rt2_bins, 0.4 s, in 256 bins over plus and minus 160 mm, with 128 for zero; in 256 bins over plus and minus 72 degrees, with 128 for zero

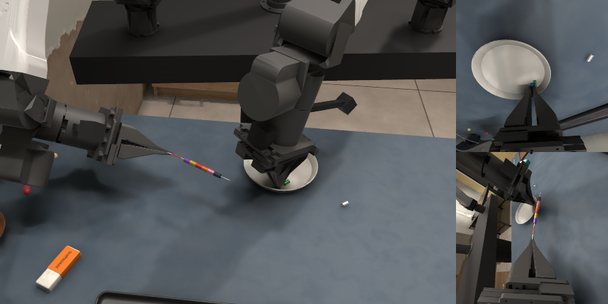R 443 -229 71, -15 86 -49, 64 -30 -71, 0. L 453 -55 17, 19 -25 -95, 79 62 0, 5. Camera 913 -154 525, -72 3 -70, 3 100 1

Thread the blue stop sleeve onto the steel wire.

0 128 128 128 128 128 128 255 128 128 128 128 128 128 255
